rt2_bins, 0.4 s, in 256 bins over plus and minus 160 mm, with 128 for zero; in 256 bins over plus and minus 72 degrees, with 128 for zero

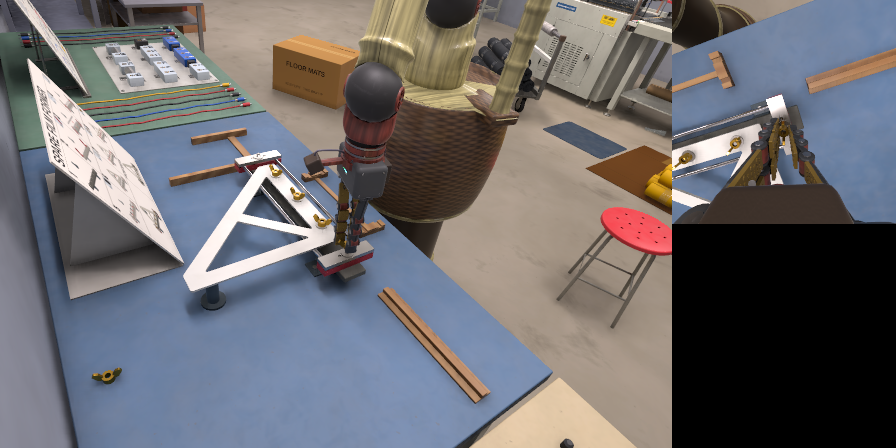R 405 368 101, 0 0 -100, 8 100 0, 14. Base. Camera 702 879 605, -36 -69 -63, -92 38 11

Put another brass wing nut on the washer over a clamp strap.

0 128 128 124 128 127 86 239 128 128 128
